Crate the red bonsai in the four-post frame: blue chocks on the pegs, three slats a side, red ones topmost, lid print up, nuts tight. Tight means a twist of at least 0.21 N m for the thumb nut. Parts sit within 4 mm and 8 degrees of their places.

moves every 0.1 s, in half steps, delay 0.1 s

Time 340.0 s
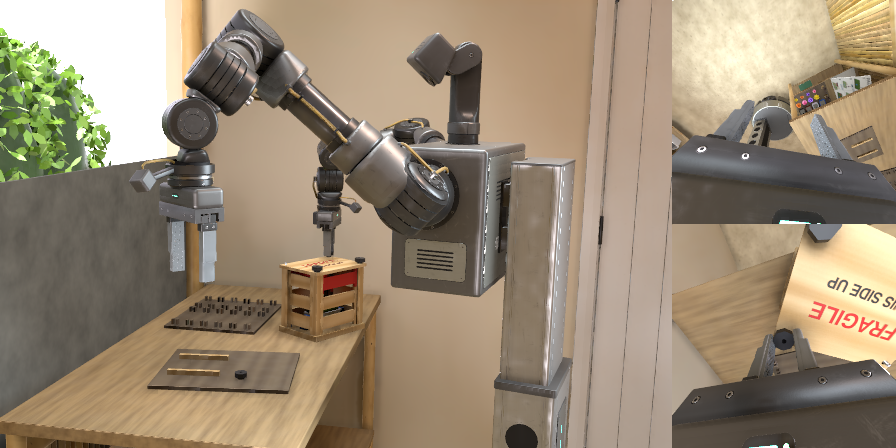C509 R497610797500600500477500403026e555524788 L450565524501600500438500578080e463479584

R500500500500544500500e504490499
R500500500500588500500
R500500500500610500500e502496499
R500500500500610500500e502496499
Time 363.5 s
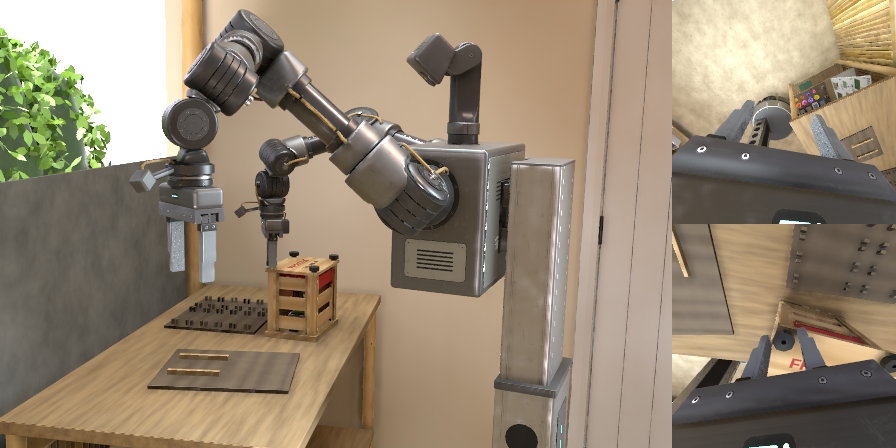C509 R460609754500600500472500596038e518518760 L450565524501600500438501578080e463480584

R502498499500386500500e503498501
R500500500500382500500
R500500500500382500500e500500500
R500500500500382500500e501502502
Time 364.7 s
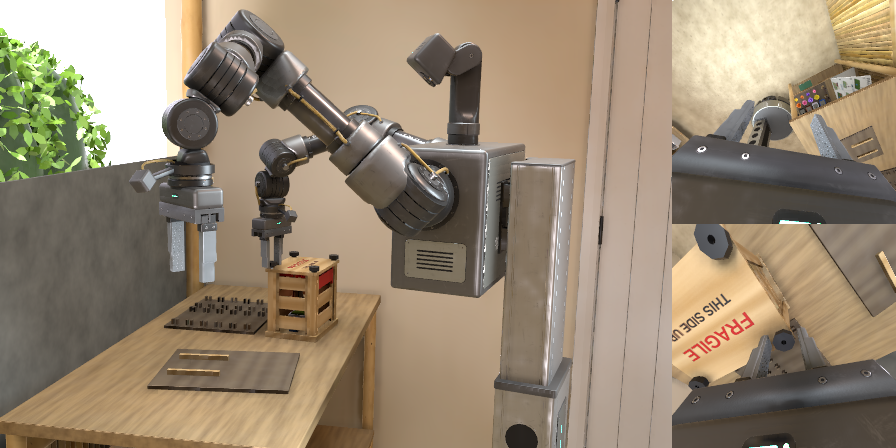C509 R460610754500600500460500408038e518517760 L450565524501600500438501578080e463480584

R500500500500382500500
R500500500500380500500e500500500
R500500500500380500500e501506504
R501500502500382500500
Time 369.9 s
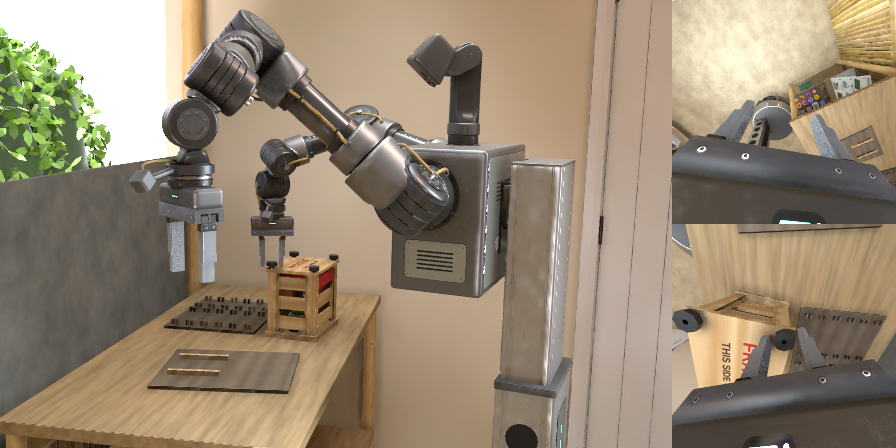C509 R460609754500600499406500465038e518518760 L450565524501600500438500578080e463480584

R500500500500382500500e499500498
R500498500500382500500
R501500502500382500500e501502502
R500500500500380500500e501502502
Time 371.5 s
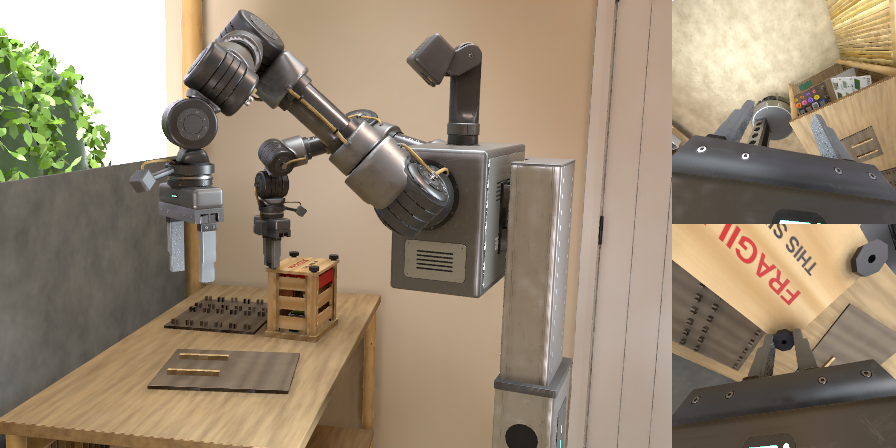C509 R460609754501600500545500411026e518522761 L450565524501600500438501578080e463480584

R500500500500620500500e500500500
R500500500500618500500
R500500500500620500500e503502503
R500498500500612500500
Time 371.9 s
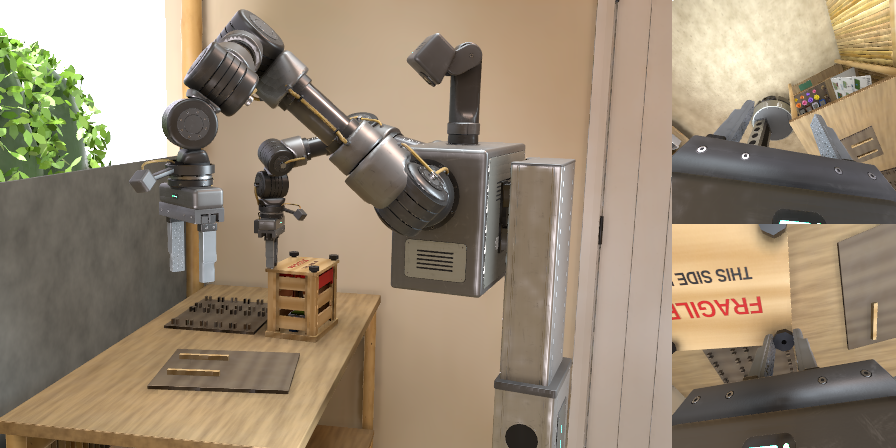C509 R460610754501600500465500407026e518523762 L450565524501600500438500578080e463480584

R500498500500572500500
R500498500500528500500
hold
hold
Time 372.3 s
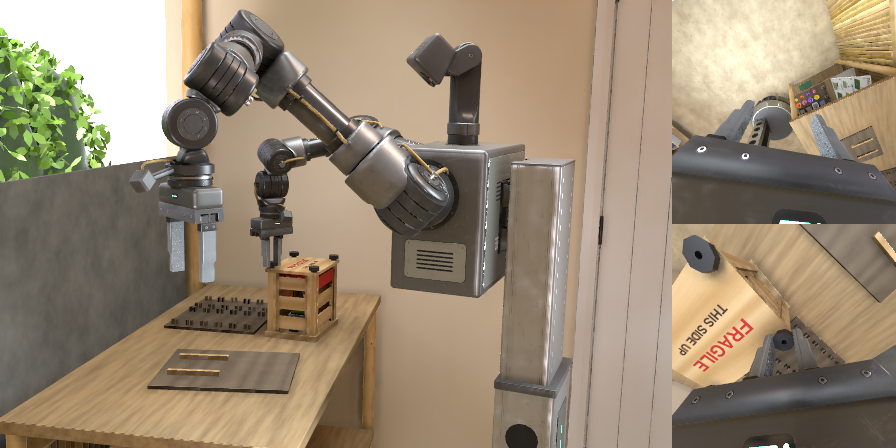C509 R460610754501600500429500429026e518524762 L450565524501600500438501578080e463480584

hold
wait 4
R502498499500546500500e501488497
R500498500500592500500e501488497
R500498500500616500500e502492499
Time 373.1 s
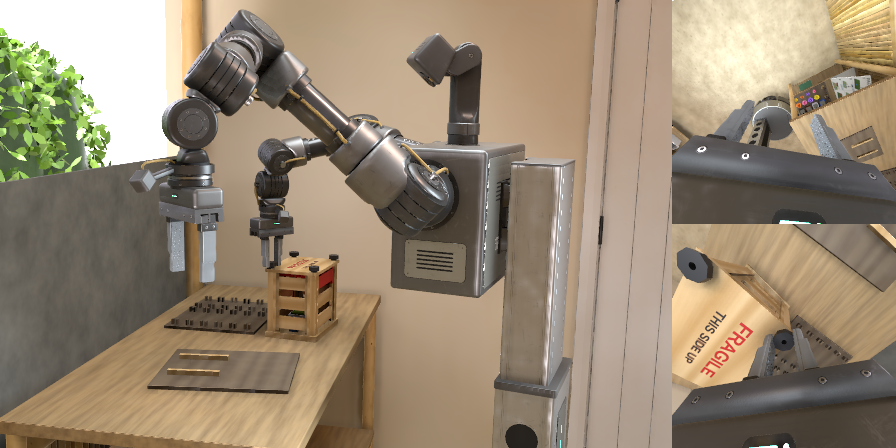C509 R460610754500600499411500454026e518522762 L450565524501600500438501578080e463480584

R500498500500612500500e502494499
R502496499500588500500
R502496499500560500500
R500498500500544500500
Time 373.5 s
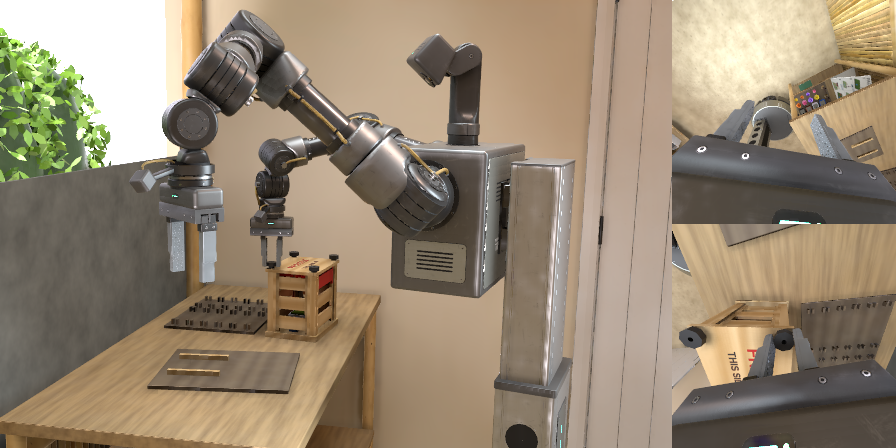C509 R460610754500600499401500514026e518522762 L450565524501600500438501578080e463480584

R500496500500540500500
R502496499500538500500e499494498
R502496499500542500500e499488496
R502496499500568500500e499494498
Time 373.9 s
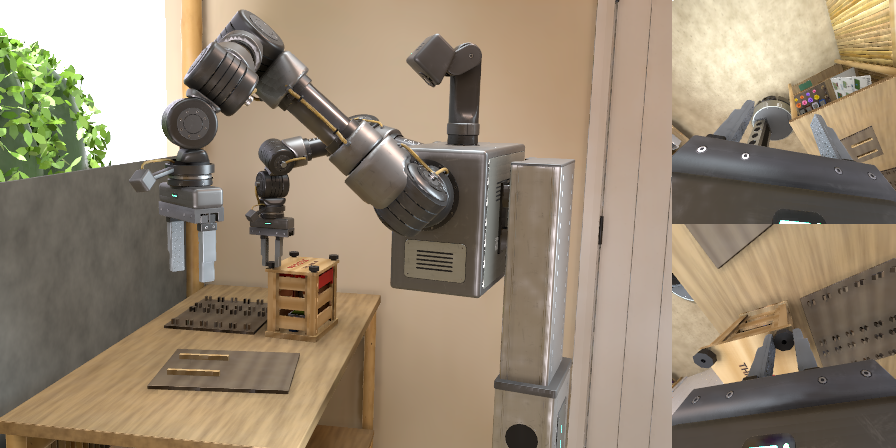C509 R460610754500600499409500541026e518522762 L450565524501600500438501578080e463480584

R502496499500598500500e497498497
R502496499500614500500e499496498
R500496500500612500500e499496498
R502496499500586500500
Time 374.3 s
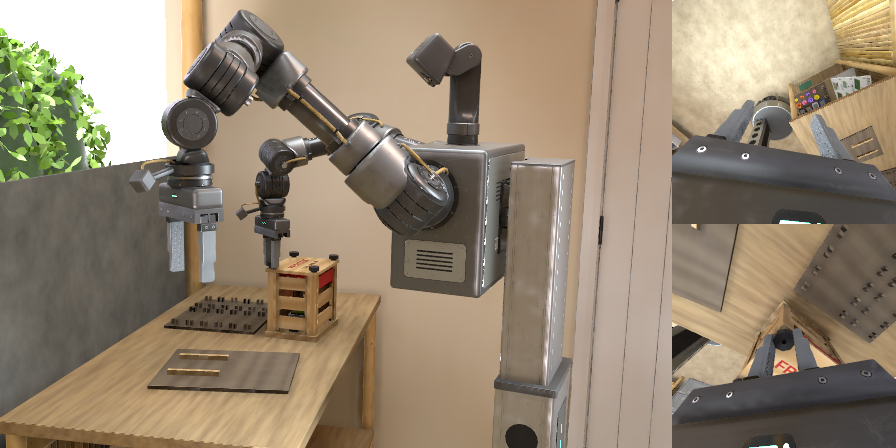C509 R460610754500600500459500591026e518522762 L450565524501600500438501578080e463480584

R502496499500558500500
R502496499500542500500e497498497
R502496499500540500500
R502496499500538500500e499494498
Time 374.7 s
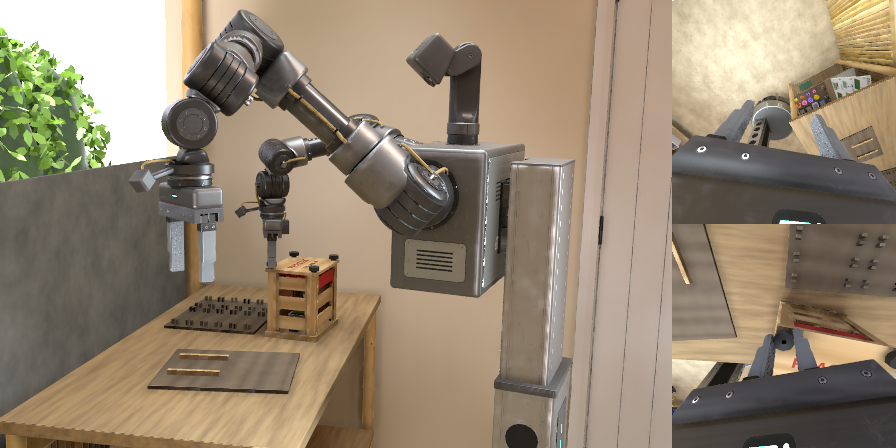C509 R460610754499600500494500600026e518522762 L450565524501600500438501578080e463480584

R502496499500544500500
R502496499500570500500e499496498
R502496499500588500512
R502496499500552500500
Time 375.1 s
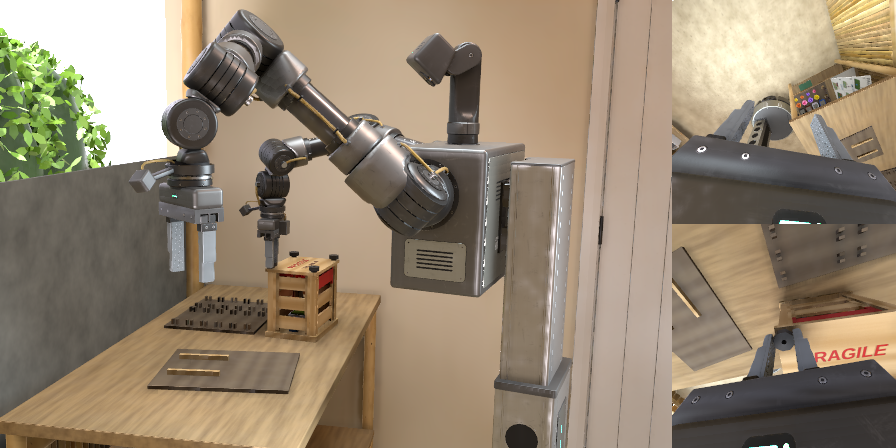C509 R460610754499600500539500592027e518523762 L450565524501600500438501578080e463480584

R500496500500500500500e499492496
R500500500500468500500
R500502500500460500500
R500500500500460500500
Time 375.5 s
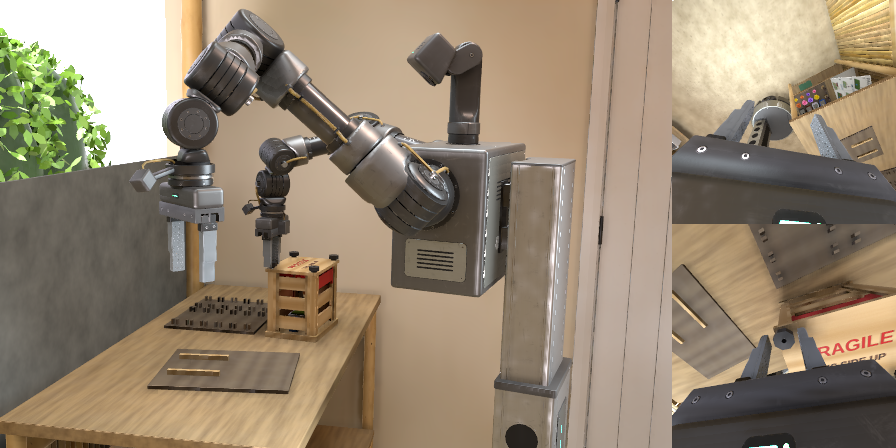C509 R460609754499600500529500596038e518521762 L450565524501600500438500578080e463480584

R501500502502454499500
R502500499500430500500
R502500499500402500500
R502500499500388500500
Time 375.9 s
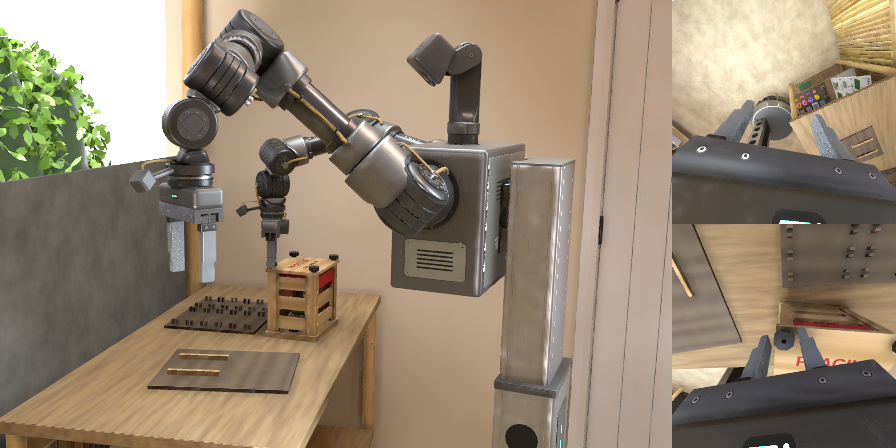C509 R460609754500600500491500600038e518520761 L450565524501600500438501578080e463480584

R500498500500382500500
R500500500500380500500e498494494
R500500500500382500500
R500500500500382500500e500502500
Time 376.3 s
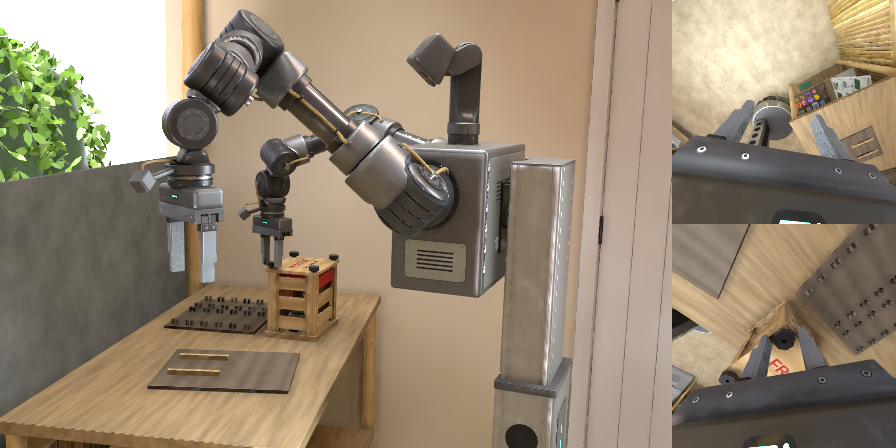C509 R460609754500600499421500561038e518517760 L450565524501600500438500578080e463480584

R500498500500382500500e498504501
R501500502500382500500e498504501
R500500500500380500500e500502500
R500500500501382502500e501502502
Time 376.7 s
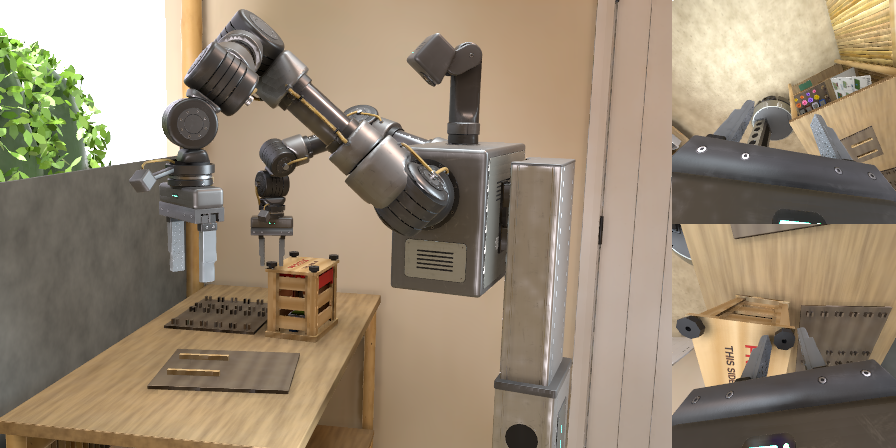C509 R460609754500600499404500473038e518517760 L450565524501600500438501578080e463480584

R500500500501384502500
R500498500500382500500e499498498
R502498499500380500500
R500500500500382500500e500502500
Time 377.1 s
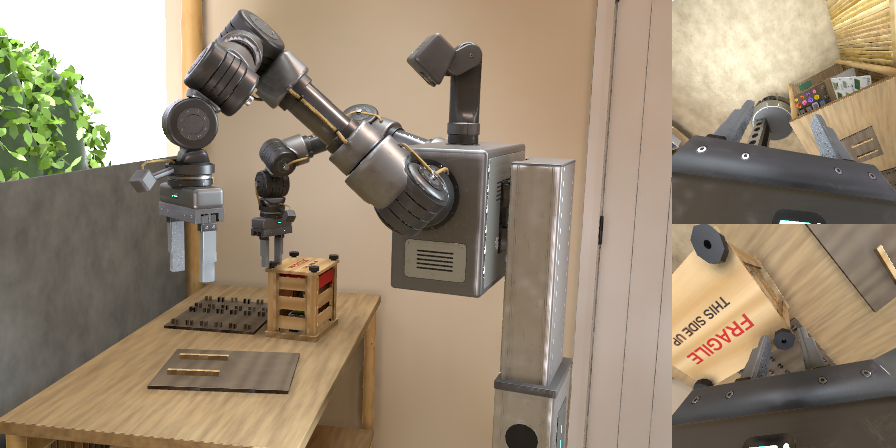C509 R460609754500600500455500411038e518517760 L450565524501600500438500578080e463480584

R500500500500382500500e500502500
R500500500500382500500e501504502
R500500500500380500500e501502502
R500500500500382500500e501502502
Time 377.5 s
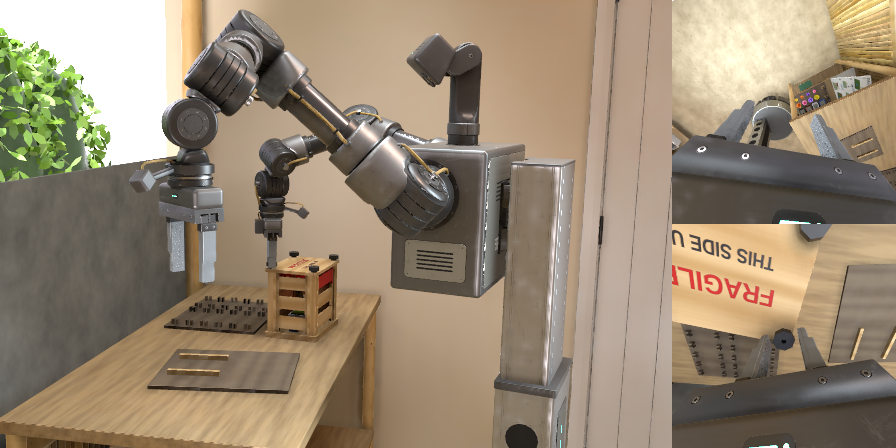C509 R460609754500600500525500403038e518517760 L450565524501600500438501578080e463480584

R501500502500382500500
R501500502500384500500e500500500
R500500500500396500462
R502500499500472500500
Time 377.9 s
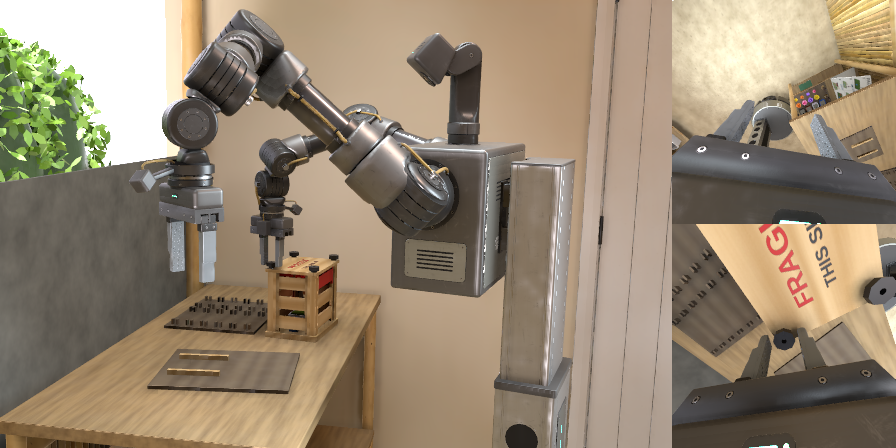C509 R460609754500600500591500459038e518517760 L450565524501600500438501578080e463480584

R500498500500558500500
R500500500500608500500
R500500500500618500500
R500500500500620500500e504518509
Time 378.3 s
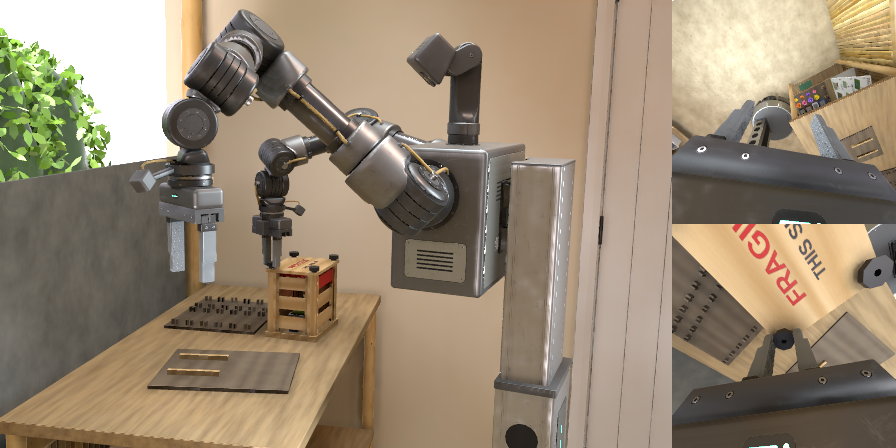C509 R460609754500600500556500417026e518521761 L450565524501600500438501578080e463480584

R500500500500620500500e502510506
R500500500500618500500e501504502
R500500500500618500500e501504502
R500500500500618500500e503498501
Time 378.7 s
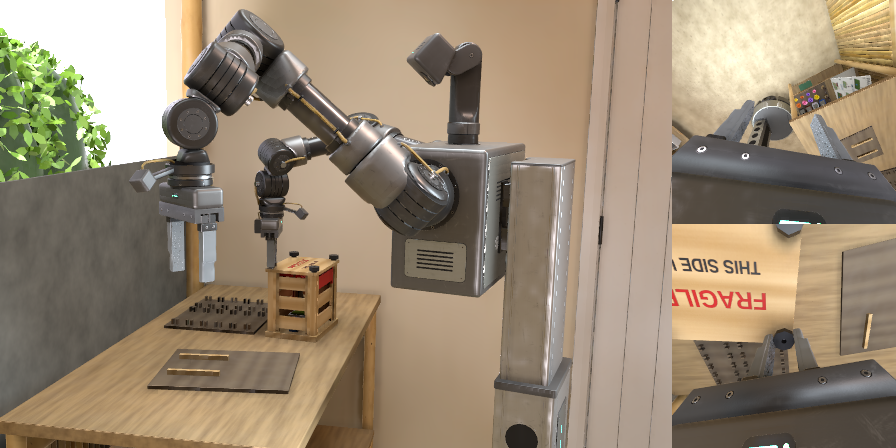C509 R460609754500600500477500403026e518522762 L450565524501600500438501578080e463480584

R500500500500612500500
R500500500500572500500
R500500500500532500500
hold
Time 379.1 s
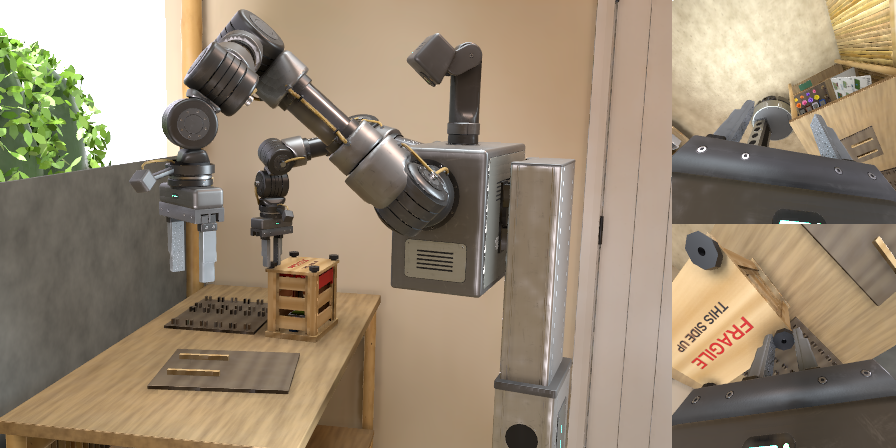C509 R460609754500600500430500428026e518523762 L450565524501600500438501578080e463480584

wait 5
R500502500
hold
hold
R500502500500544500500e501490497
R500502500500590500500e501488497
R500502500500614500500
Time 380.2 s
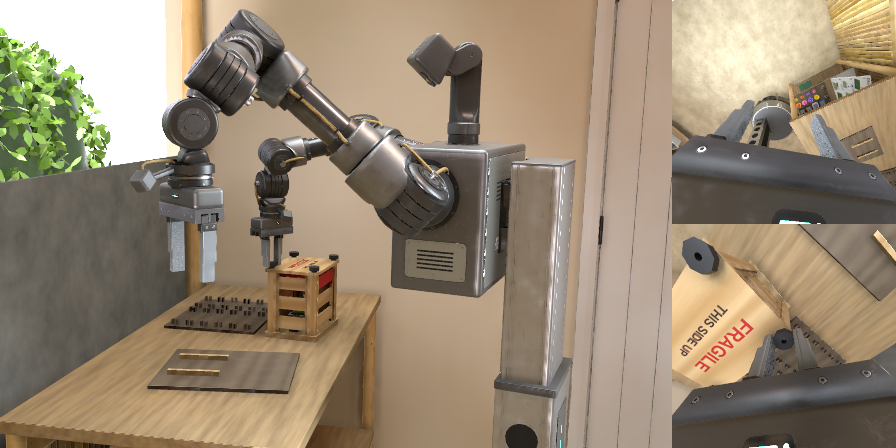C509 R460609754500600500418500443026e518522762 L450565524501600500438500578080e463480584

R500502500500618500500e501502502
R500502500500618500500
R500502500500618500500e503498501
R500502500500618500500e503498501
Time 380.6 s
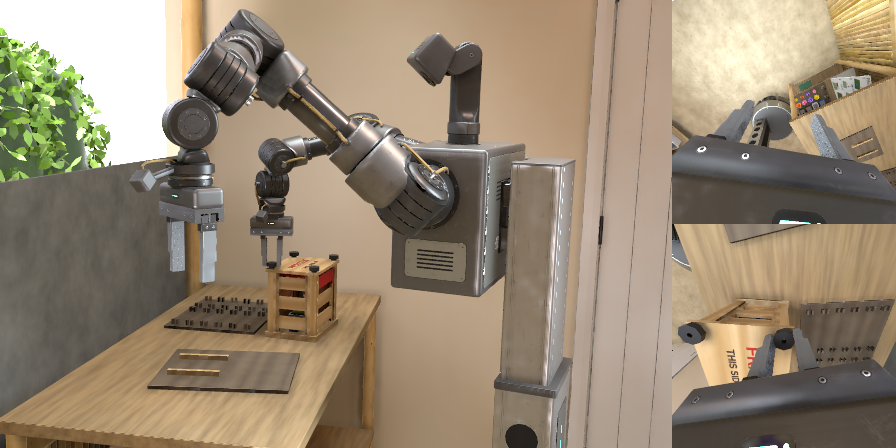C509 R460609754500600500402500521026e518523762 L450565524501600500438500578080e463480584

R500500500500618500500e502494499
R500500500500618500500
R500500500500614500500e500502500
R500500500500588500500
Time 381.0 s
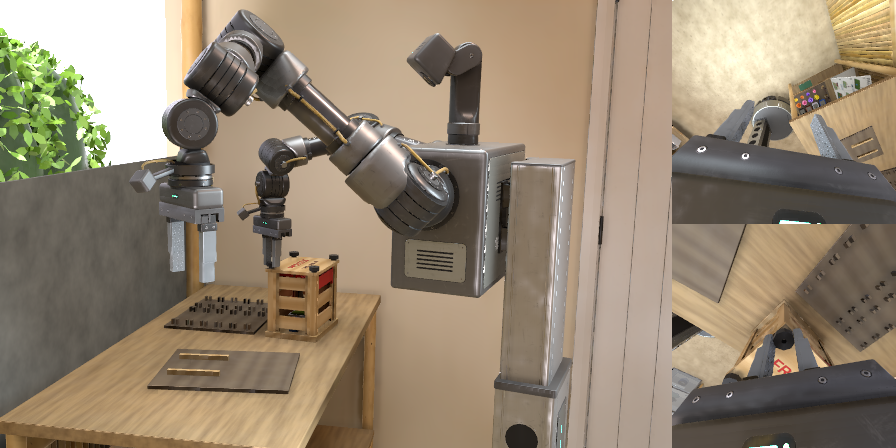C509 R460609754500600500449500586026e518523762 L450565524501600500438501578080e463480584

R500500500500560500500
R500500500500544500500e500498500
R500500500500538500500e501488497
R500500500500538500500
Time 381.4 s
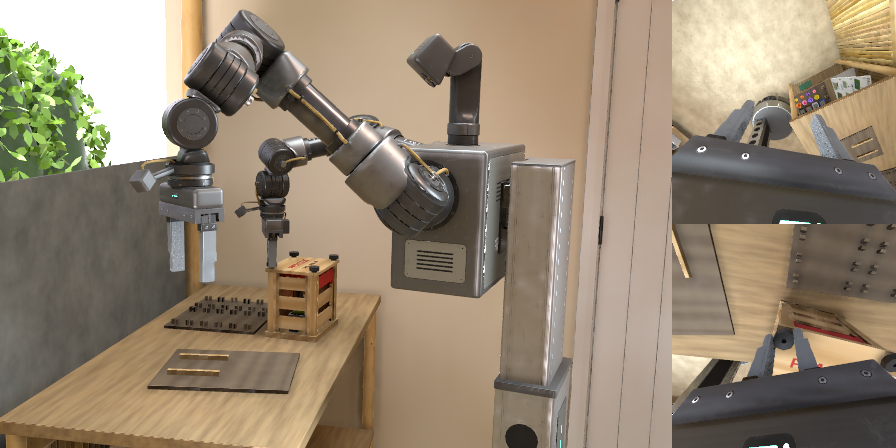C509 R460609754500600500486500599026e518523762 L450565524501600500438501578080e463480584

R500500500500538500500
R500500500500540500500
R500500500500540500500e503498501
R500500500500540500500e501490497
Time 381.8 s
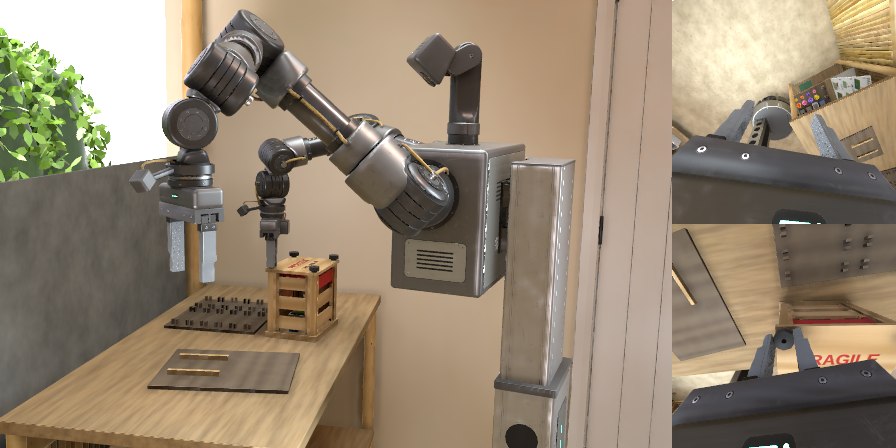C509 R460609754500600500516500599026e518523762 L450565524501600500438501578080e463480584

R500500500500538500500
R500500500500538500500
R500500500500528500511
R500500500500478500500
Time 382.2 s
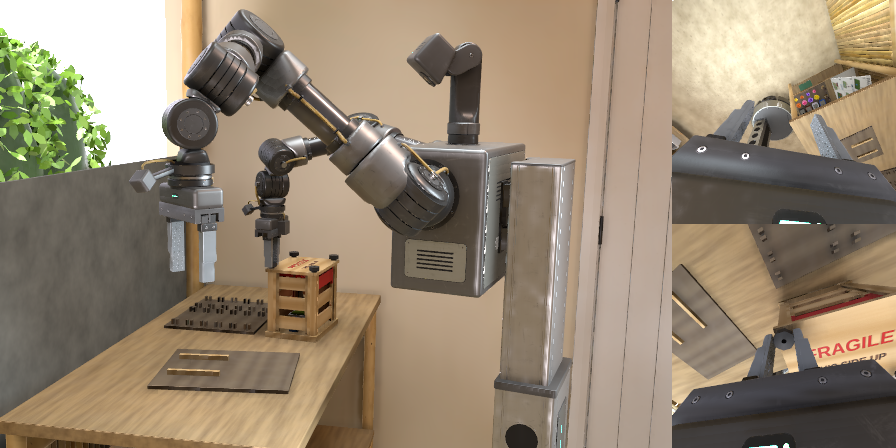C509 R460609754500600500542500591026e518523762 L450565524501600500438501578080e463480584

R500500500500422500500
R500500500500388500500e501474491
R500500500500382500500
R502500499500382500500
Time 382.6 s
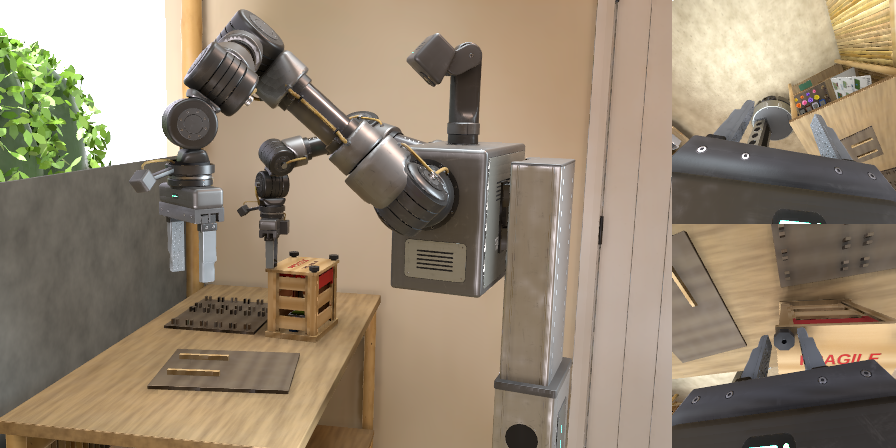C509 R460610754500600500490500599037e518519761 L450565524501600500438501578080e463480584

R500498500500380500500e500490496
R500500500500380500500e500500500
R500500500500382500500e501504502
R501500502500382500500
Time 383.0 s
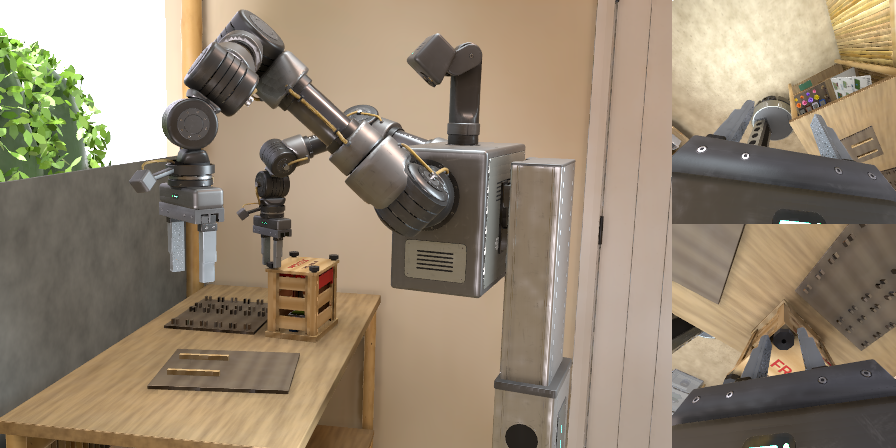C509 R460609754500600500420500559037e518518760 L450565524501600500438500578080e463480584

R501500502500382500500e500500500
R500498500500382500500
R502500499500382500500e501504502
R500500500500382500500e501504502
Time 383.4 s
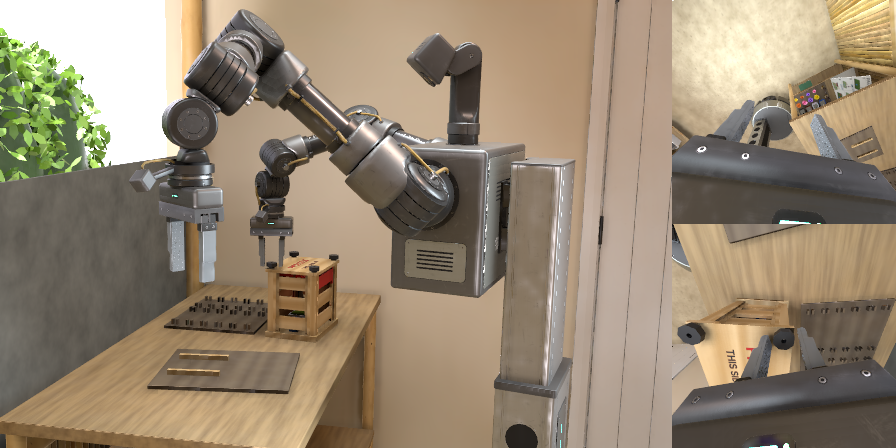C509 R460609754500600500402500481037e518517760 L450565524501600500438500578080e463480584

R500500500500382500500
R500500500500382500500e499498498
R502500499500382500500e501504502
R501500502500382500500e501506504
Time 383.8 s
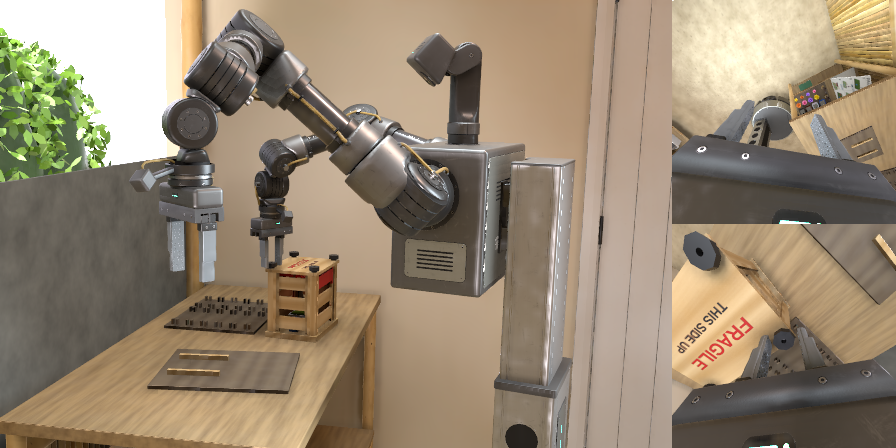C509 R460610754501600500448500415037e517518760 L450565524501600500438501578080e463480584

R500498500500382500500e501502502
R500500500500382500500
R500500500500382500500e499498498
R500500500500380500500e500500500
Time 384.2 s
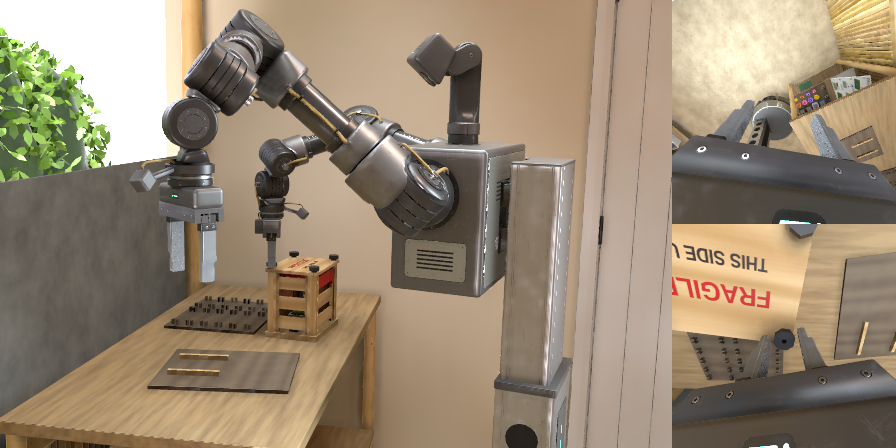C509 R460609754501600500517500401037e517517760 L450565524501600500438501578080e463480584

R500500500500382500500
R500500500500382500500e500500500
R500498500500396500462
R503500501500472500500
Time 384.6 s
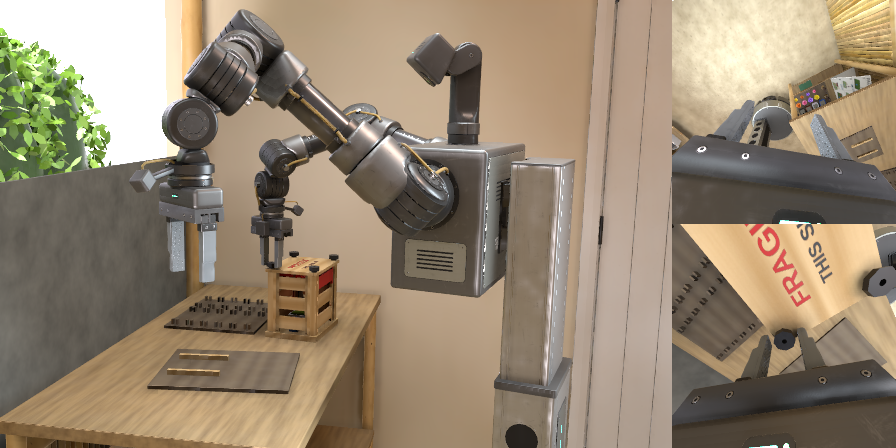C509 R460609754500600501589500454037e517517759 L450565524501600500438500578080e463480584

R500498500500558500500
R500500500500608500500
R500500500500618500500
R500500500500620500500
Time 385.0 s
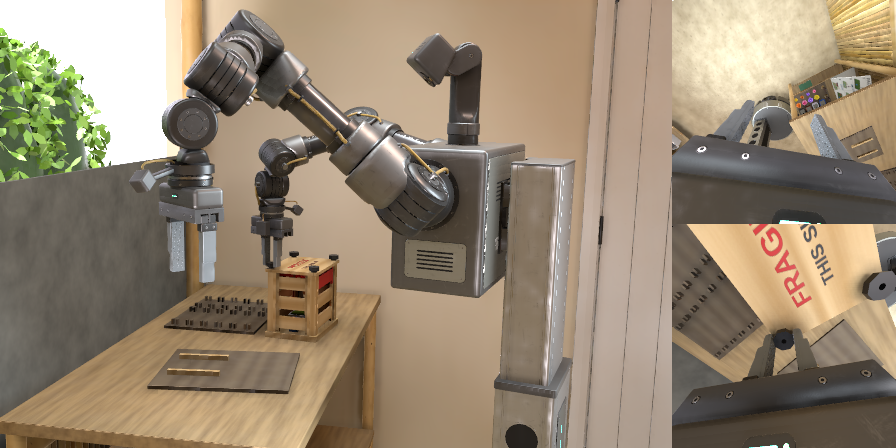C509 R460609754500600501566500425026e518520761 L450565524501600500438501578080e463480584

R500500500500614500500e502512506
R500500500500588500500
R500500500500560500500
R500500500500544500500e503496501
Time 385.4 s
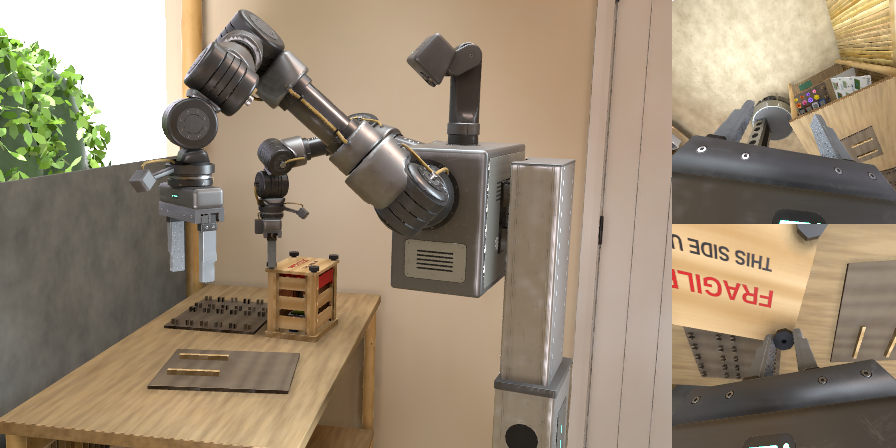C509 R460609754501600500502500400026e518523762 L450565524501600500438500578080e463480584

R500500500500538500500
R500500500500538500500e502494499
R500500500500544500500
R500500500500570500500e503498501
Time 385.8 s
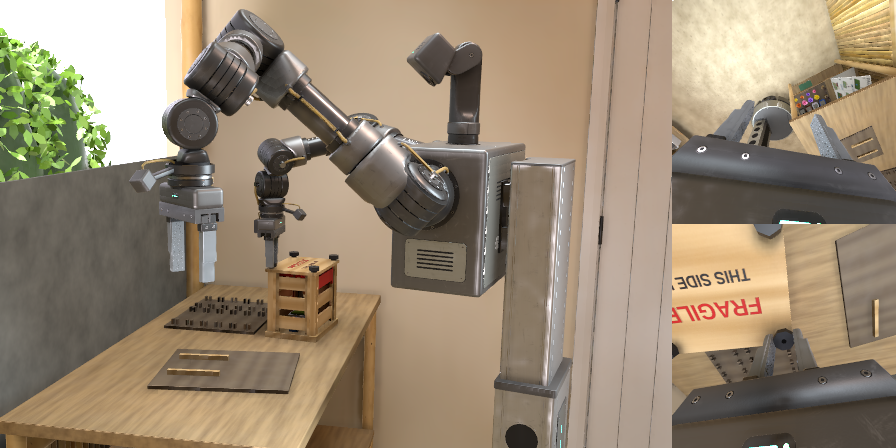C509 R460609754501600500474500403026e518522761 L450565524501600500438500578080e463480584

R500500500500590500500
R500500500500568500500
hold
R500500500500506500500
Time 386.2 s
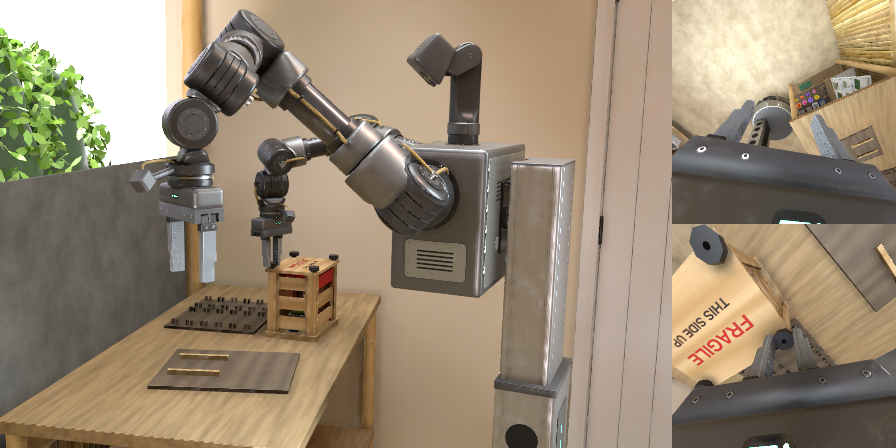C509 R460609754501600500434500425026e518523762 L450565524501600500438501578080e463480584

hold
hold
R500500500501544502500e502490499
R500500500501586502500e502490499
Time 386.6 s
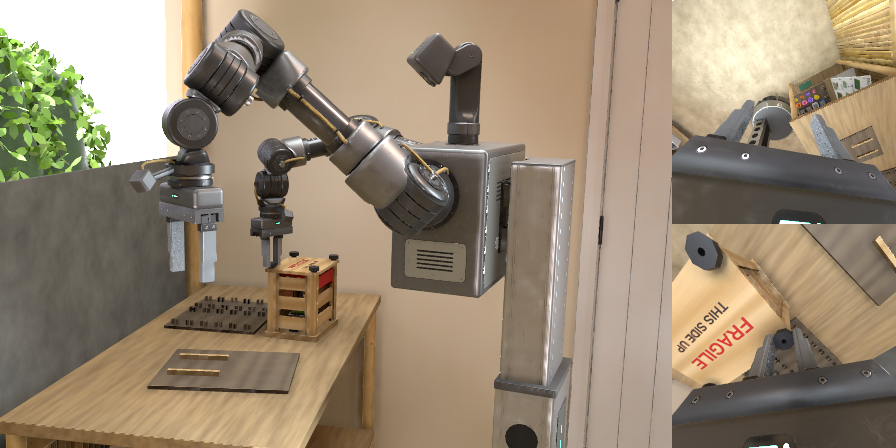C509 R460609754501600500430500428026e518523762 L450565524501600500438500578080e463480584

R500500500500608500500e505494502
R500500500500610500500e503498501
R501500502500612500500e501502502
R501500502500612500500e501502502
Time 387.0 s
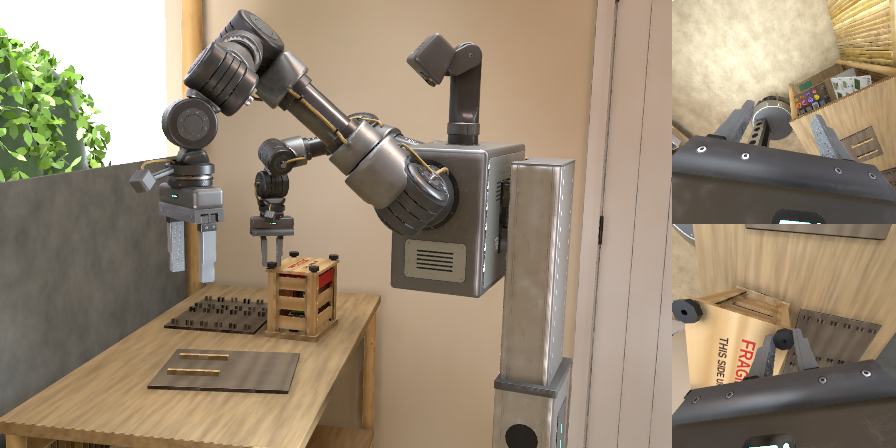C509 R460609754500600499400500495026e518522762 L450565524501600500438501578080e463480584

R501500502500612500500e501502502
R501500502500612500500e503500503
R501500502500614500500e501502502
R500500500500614500500e499496498
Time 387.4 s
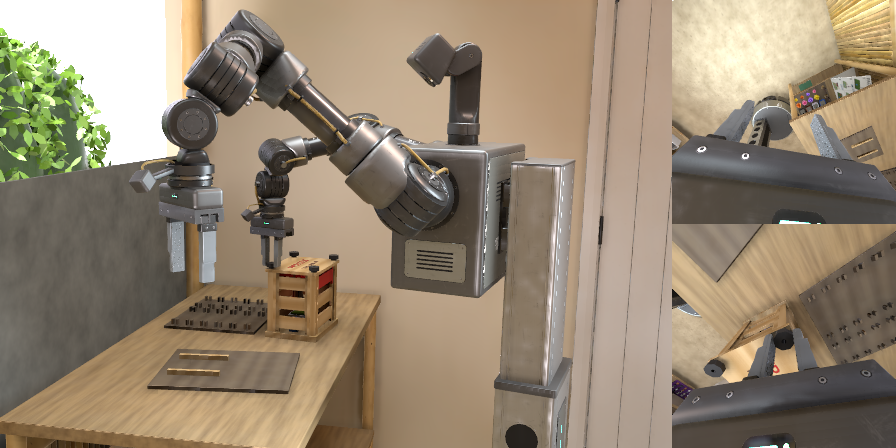C509 R460609754500600500425500567026e518522762 L450565524501600500438500578080e463480584

R500500500500612500500
R500500500500612500500e497500497
R501500502500612500500e499496498
R503500501500612500500e499494498
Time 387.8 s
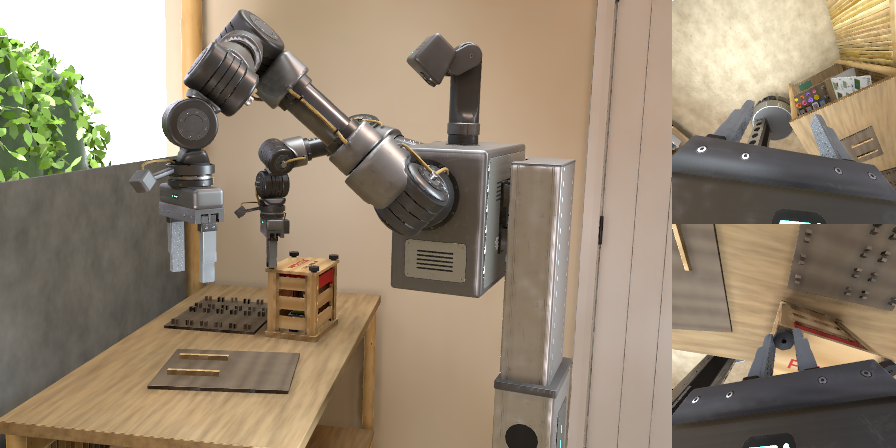C509 R459609754500600500495500600026e518522762 L450565524501600500438501578080e463480584

R503500501500612500500
R502500499500598500512
R502500499500522500500
R502500499500440500500e500482494
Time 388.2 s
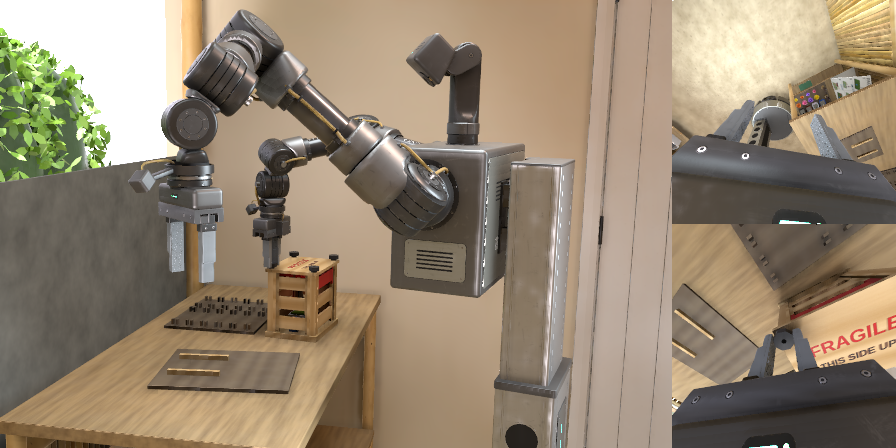C509 R460610754500600500557500582026e518524763 L450565524501600500438501578080e463480584

R500500500500392500500
R500498500500384500500
R500498500500382500500
R500500500500382500500
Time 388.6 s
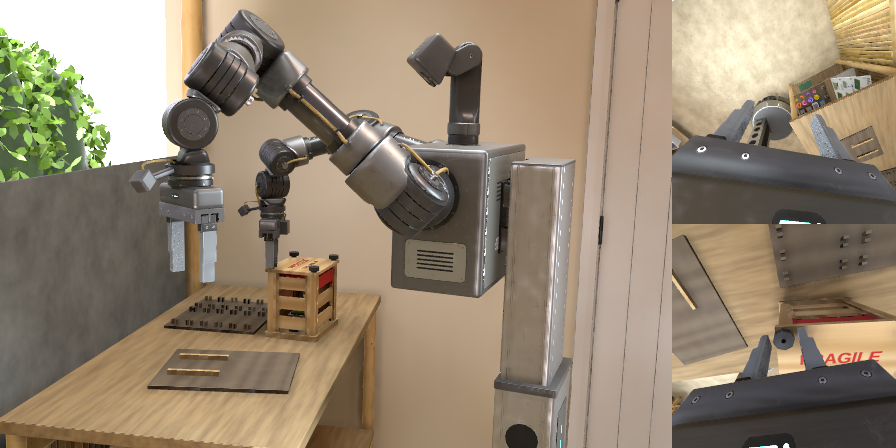C509 R460609754500600500493500600038e518519761 L450565524501600500438500578080e463480584

R500500500500382500500
R502500499500382500500e499496498
R500498500500382500500e500500500
R500500500500382500500e498504501
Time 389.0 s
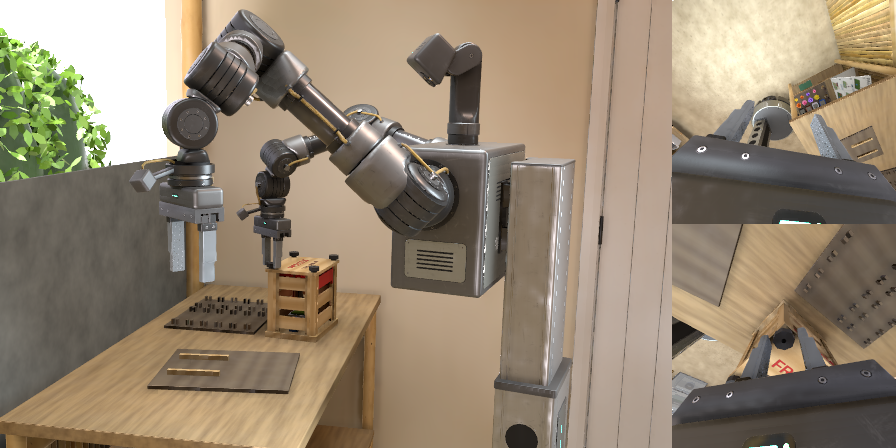C509 R460609754500600500422500562038e518517760 L450565524501600500438500578080e463480584

R500500500500382500500e497502499
R500500500500382500500
R500500500500382500500e499500498
R500498500500382500500e501506502
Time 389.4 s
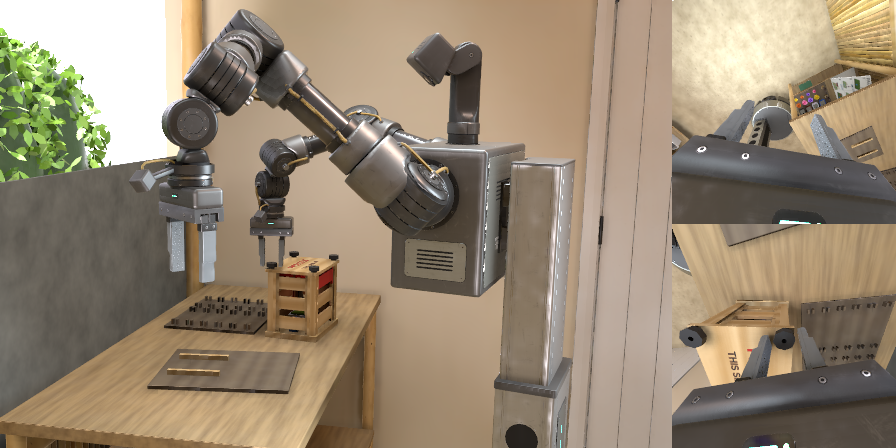C509 R460610754500600499401500484038e518517760 L450565524501600500438501578080e463480584

R501500502500382500500
R501500502500380500500e501504502
R502500499501382502500
R500500500501382502500e501500502
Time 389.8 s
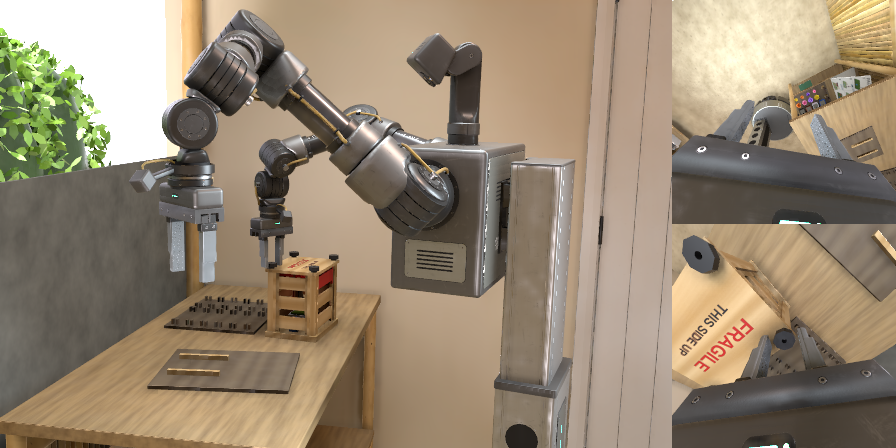C509 R460609754500600500445500416038e518518760 L450565524501600500438501578080e463480584

R500500500500382500500e499498498
R500500500500382500500e497500497
R500500500500382500500e500500500
R500498500500382500500e501504502
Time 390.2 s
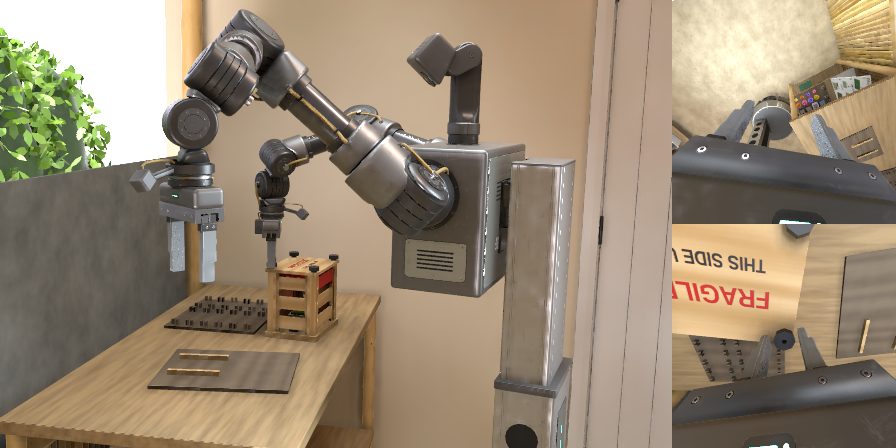C509 R460610754500600500524500403038e518517760 L450565524501600500438501578080e463480584

R500500500500382500500
R500500500500396500462e501504502
R502498499500468500500
R503500501500550500500
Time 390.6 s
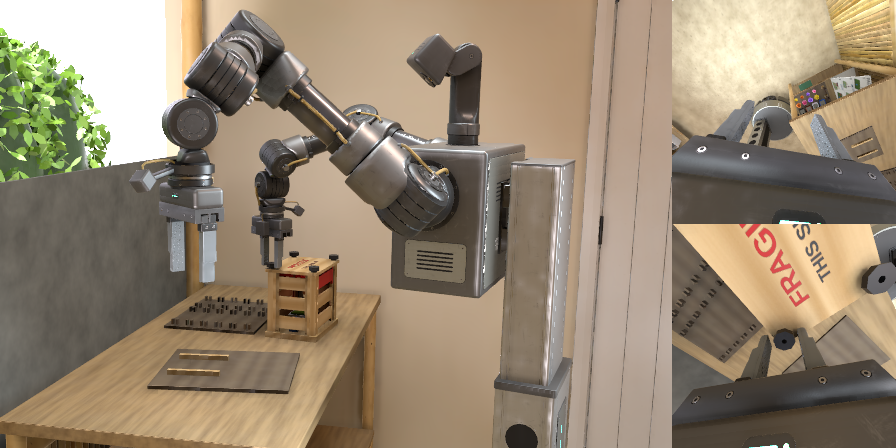C509 R459609754500600500581500441038e517517759 L450565524501600500438501578080e463480584

R501502502500596500500
R500502500500608500500
R500502500500610500500e496512501
R500502500500608500500
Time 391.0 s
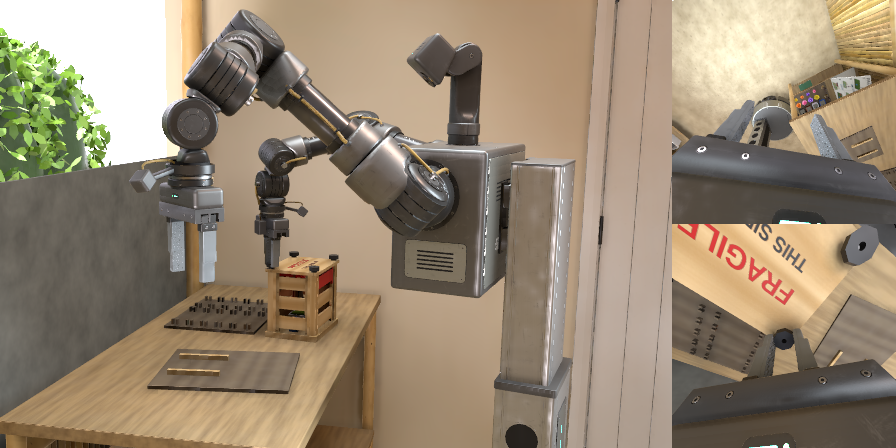C509 R460609754500600500534500406026e518522762 L450565524501600500438500578080e463480584

R500502500500606500500e500500500
R500502500500600500500
R500502500500566500500
R501502502500528500500
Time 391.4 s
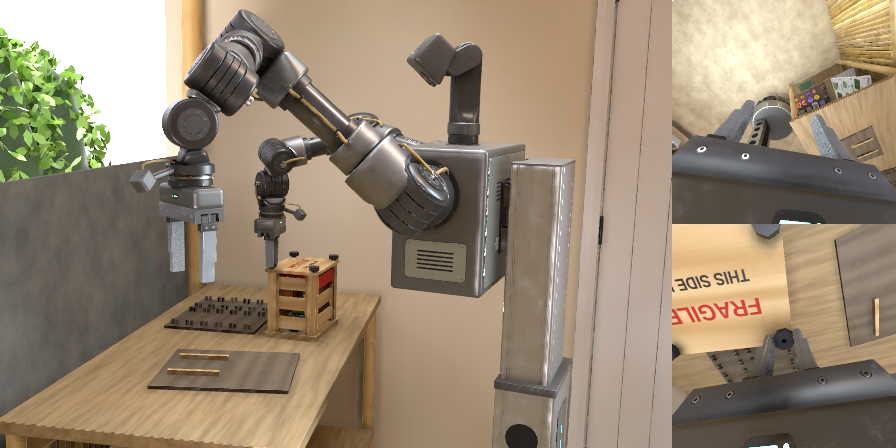C509 R460609754500600500465500406026e518523762 L450565524501600500438500578080e463480584

hold
hold
hold
R500502500500542500500e501490497
